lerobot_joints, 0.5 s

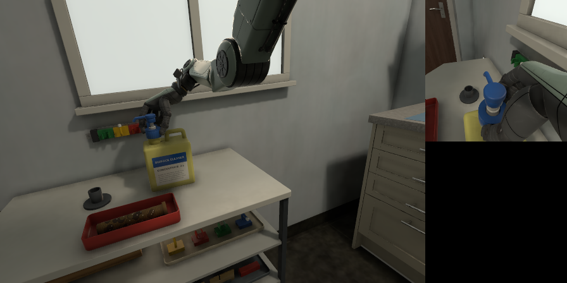R joints 20 35 60 47 -87 -39, 696 -29 219, -22 44 -87, 87 49 2, 46, tips 20 22 149, 31 87 150, 8 87 149, -13 51 67. Torso joints 814. Camera 2 300 414, 71 -62 -33, -68 -73 -8
{"j1.pos": 19.8, "j2.pos": 34.6, "j3.pos": 59.8, "j4.pos": 46.7, "j5.pos": -86.9, "j6.pos": -38.5, "grip.pos": 40, "thumb_x.pos": 19.8, "thumb_y.pos": 22.2, "thumb_z.pos": 148.6, "index_x.pos": 31.2, "index_y.pos": 87.1, "index_z.pos": 149.7, "middle_x.pos": 8.4, "middle_y.pos": 86.6, "middle_z.pos": 149.5, "ring_x.pos": -13.4, "ring_y.pos": 51.5, "ring_z.pos": 67.3, "t1.pos": 814.2}

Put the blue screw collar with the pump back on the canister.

{"j1.pos": 19.5, "j2.pos": 33.8, "j3.pos": 61.4, "j4.pos": 46.4, "j5.pos": -87.3, "j6.pos": -37.7, "grip.pos": 27, "thumb_x.pos": 21.4, "thumb_y.pos": 48.3, "thumb_z.pos": 142.6, "index_x.pos": 29.8, "index_y.pos": 72.9, "index_z.pos": 146.9, "middle_x.pos": 8.5, "middle_y.pos": 74.7, "middle_z.pos": 146.4, "ring_x.pos": -13.3, "ring_y.pos": 50.7, "ring_z.pos": 67.9, "t1.pos": 814.0}
